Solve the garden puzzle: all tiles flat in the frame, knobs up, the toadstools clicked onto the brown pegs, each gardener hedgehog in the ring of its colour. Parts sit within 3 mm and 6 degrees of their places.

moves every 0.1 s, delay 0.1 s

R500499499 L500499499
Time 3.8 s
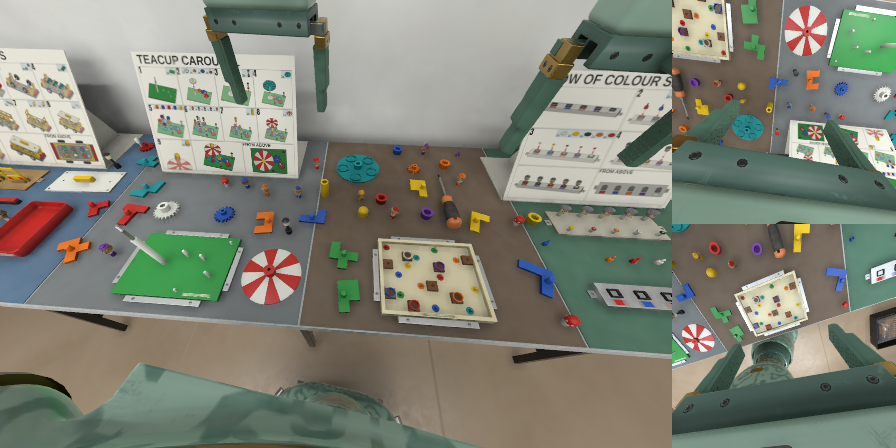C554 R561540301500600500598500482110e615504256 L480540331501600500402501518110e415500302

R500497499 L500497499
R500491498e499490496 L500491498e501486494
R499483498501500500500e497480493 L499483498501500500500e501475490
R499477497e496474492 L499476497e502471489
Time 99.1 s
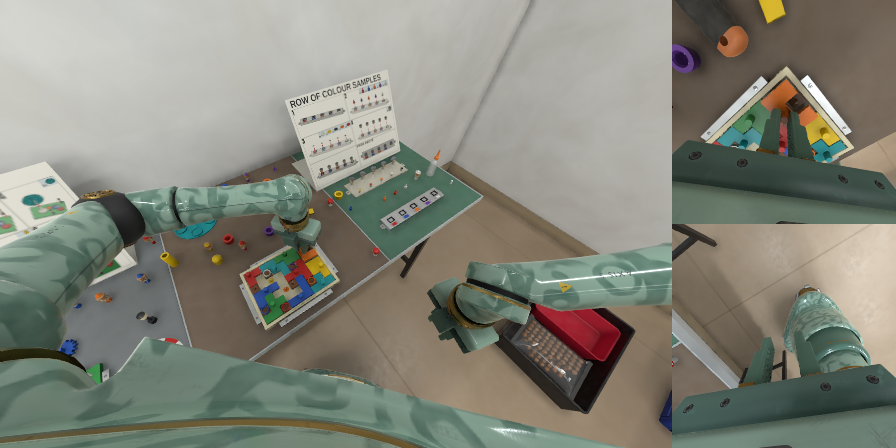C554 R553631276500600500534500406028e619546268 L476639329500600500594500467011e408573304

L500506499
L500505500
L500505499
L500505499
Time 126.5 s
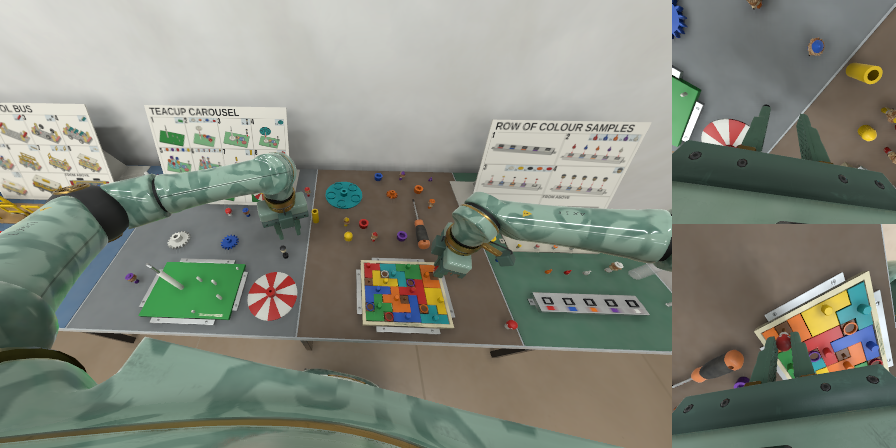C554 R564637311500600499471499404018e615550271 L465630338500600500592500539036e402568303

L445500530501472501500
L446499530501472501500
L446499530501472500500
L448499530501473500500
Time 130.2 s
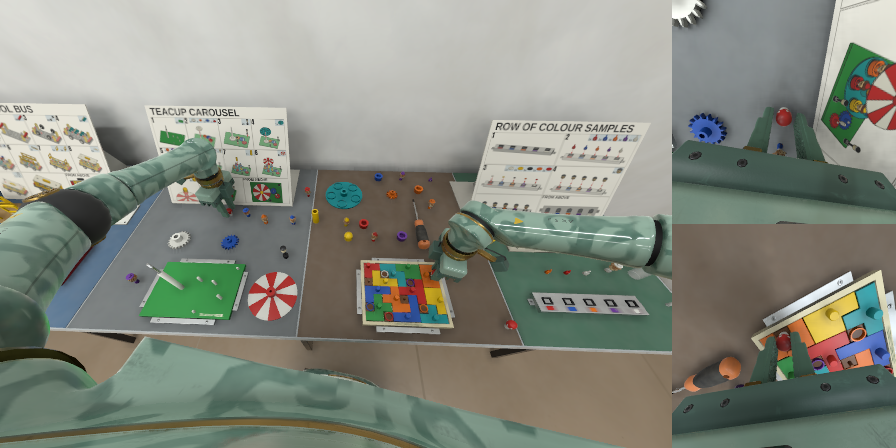C554 R564642311500600500470500405018e615552271 L412643369500600500521500598028e398568300

R500499499500500500510 L500499500501500500472
R500499499500500500508
hold
hold
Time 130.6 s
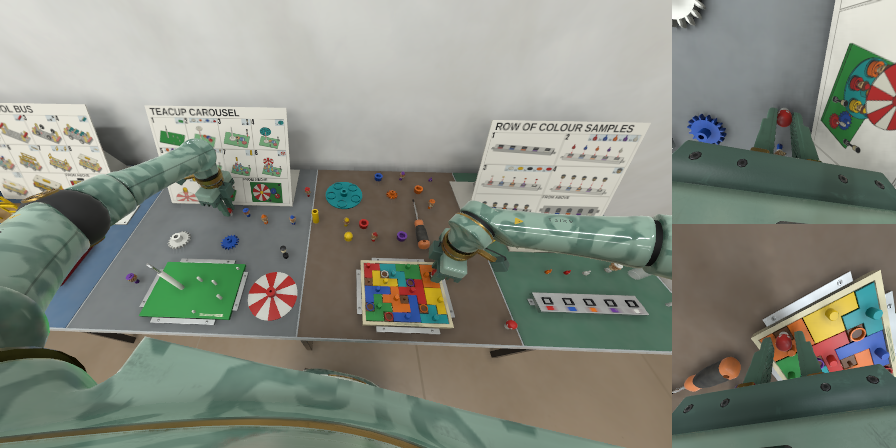C554 R564641311500600500470500405026e615552271 L412643369500600501521499598019e398568300

R501498500 L500498500
R502488498 L500487500
R505478494500499500510 L503474498
R518478484500495500500 L513466492
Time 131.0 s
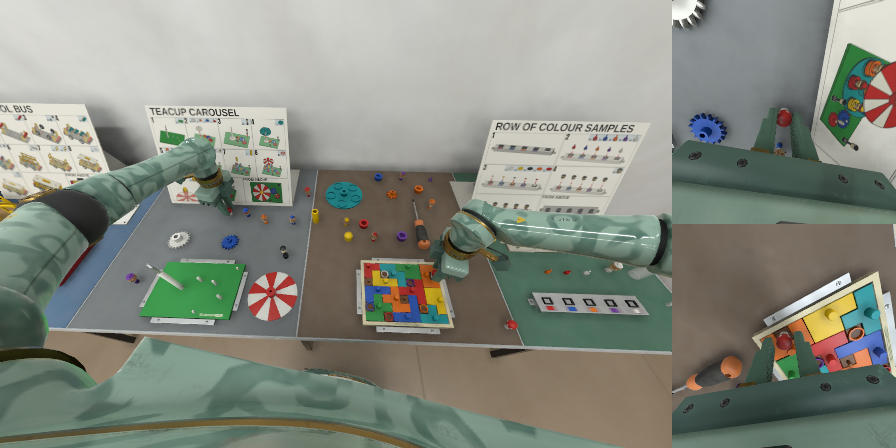C554 R565639310500600500470500405026e616551271 L412641369500600501521499598019e397567300

R533484472500492500500 L526465485499501500500
R542492464499490500500 L540475477
R546497461499488500500 L551489471499501500500
R546500461499488500500 L555498469
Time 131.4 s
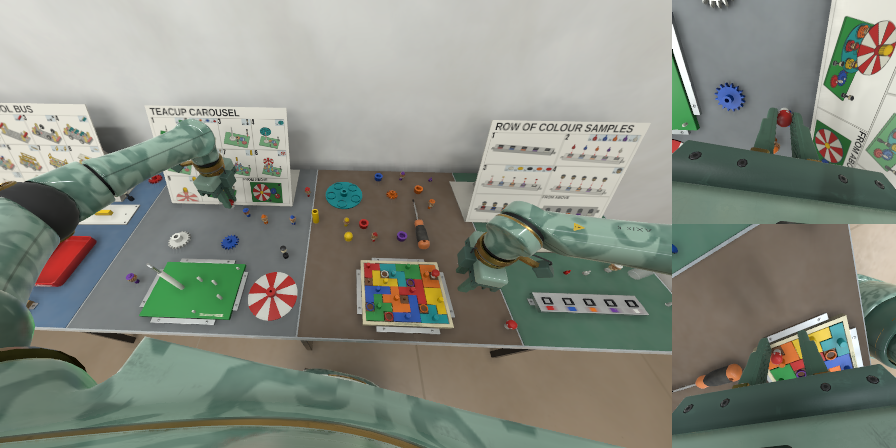C554 R577632301500600500480500402036e626544258 L422628363500600501522499598019e391562298

R543501463499489500500 L555500469499501500500
R538503467500490500500 L556500468
R531506473500492500500 L556500468500501500500
R521510482499495500500 L556501469
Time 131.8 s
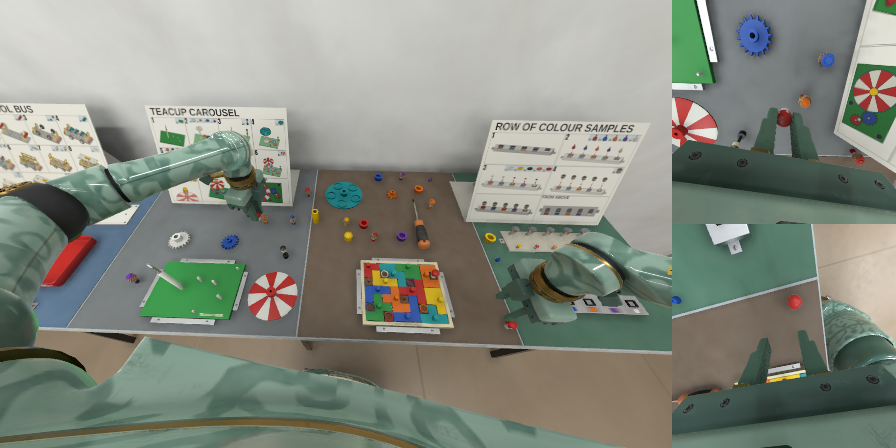C554 R596632285500600500497500400036e635542234 L446627349499600501523500597019e394564300

R512512490499497500500 L556501469
R505509496 L556500470499501500500
L555500470
L555500469500501499500
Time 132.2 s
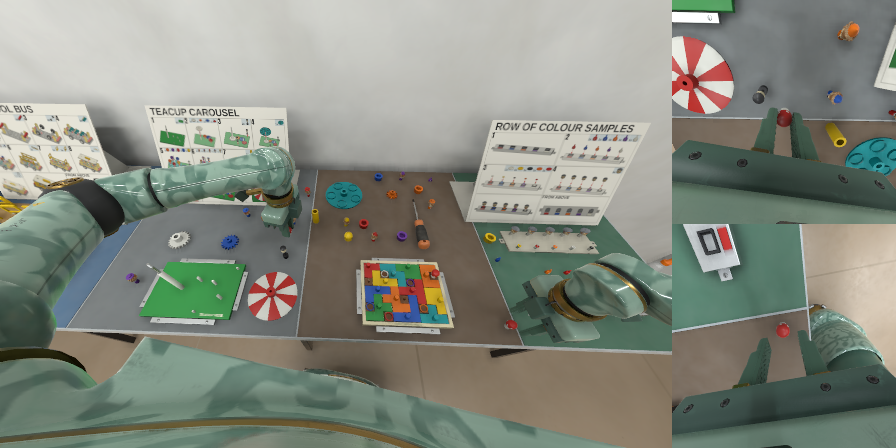C554 R602637280499600500503500400036e636543228 L473627334499600500524500597019e409568307

L555500468
L555500469500501500500
L555500470
L554500470500501499500
